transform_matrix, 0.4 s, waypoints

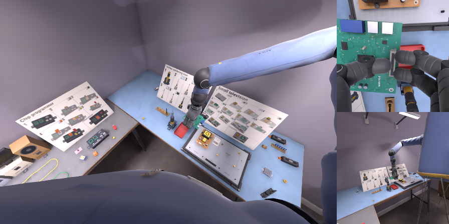R 544 -43 902, -2 0 -100, -87 49 1, 3, tips 0 -14 157, 15 12 159, -15 12 159. Base. Head 14 54. Camera 134 11 1574, 56 14 -82, 24 -97 -1
matrix: -0.493 -0.870 -0.016 0.544 -0.870 0.493 0.001 -0.043 0.006 0.014 -1.000 0.902; gripper: 0.003; thumb: 0.000 -0.014 0.157; index: 0.015 0.012 0.159; middle: -0.015 0.012 0.159
base: 0.000 0.000 0.000
head: 0.243 0.947

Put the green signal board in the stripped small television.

matrix: -0.494 -0.870 -0.006 0.538 -0.870 0.494 -0.004 -0.041 0.006 0.004 -1.000 0.906; gripper: 0.000; thumb: 0.000 0.001 0.148; index: 0.015 -0.001 0.152; middle: -0.015 -0.002 0.152
base: -0.073 0.032 0.001
